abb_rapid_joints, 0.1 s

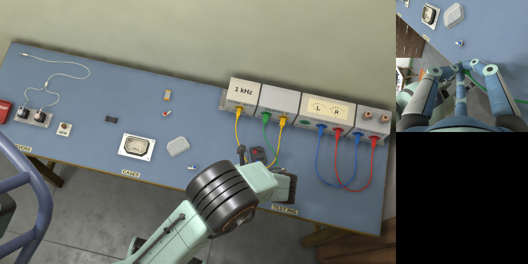R joints 36 30 117 -133 -62 -164, 337 -91 66, 5 66 -75, 4 -75 -66, 3, tips 0 -6 144, 11 3 145, -10 2 145. Torso joints 234. Base. Camera 35 -135 1323, 31 11 -94, 34 -94 1
MoveAbsJ [35.9,30.0,117.1,-133.2,-61.6,-164.5], vmax, fine, tool0;
g_MoveTo 2.6;
Set_thumb [0.0,-5.7,144.3];
Set_index [11.0,3.1,145.0];
Set_middle [-10.4,2.3,145.5];
Set_torso [234.4];
Set_base [0.0,0.0,0.0];

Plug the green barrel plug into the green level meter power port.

MoveAbsJ [38.0,24.0,121.1,-127.4,-59.9,-162.5], vmax, fine, tool0;
g_MoveTo 22.3;
Set_thumb [0.0,13.4,131.5];
Set_index [-18.3,-10.7,122.7];
Set_middle [20.5,-11.1,121.4];
Set_base [0.2,0.0,0.0];
